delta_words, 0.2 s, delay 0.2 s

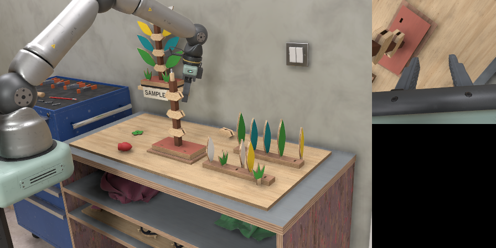R -36 407 1447, -26 97 0, 1 0 100, 46. Base. Camera 593, -3 33 94, 100 8 0

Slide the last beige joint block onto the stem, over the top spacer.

R right 0 B500454500
